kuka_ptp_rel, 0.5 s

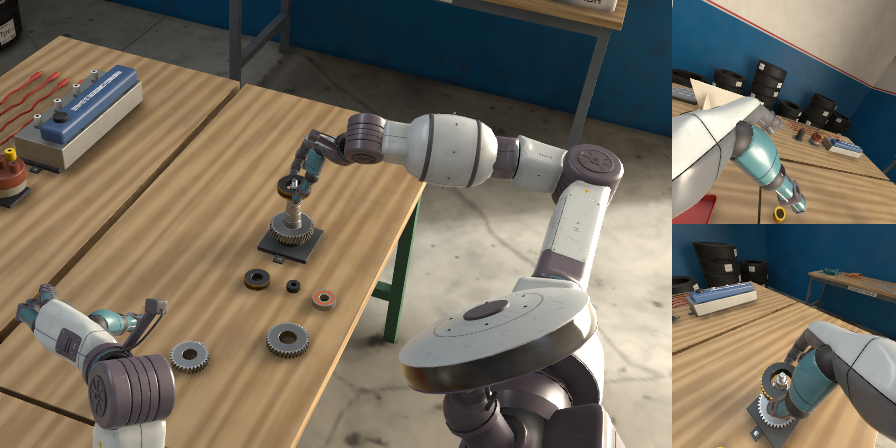R joints 105 103 -65 113 61 -65 95, 627 -691 169, 41 17 -90, 40 -92 0, 46, tips 23 11 154, 21 99 155, 8 56 78. L joints 94 23 -19 122 50 -87 80, 728 11 395, 20 -82 -53, -98 -13 -15, 119, tips 21 13 152, 30 -130 154, 6 -130 154. Torso joints 286. Camera 215 795 1293, 16 -76 -62, -96 -26 7

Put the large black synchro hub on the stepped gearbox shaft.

R: PTP_REL {A1 -4.42, A2 -0.01, A3 -5.30, A4 0.50, A5 -6.34, A6 7.23, A7 6.56}
R: GRIP(31.2)
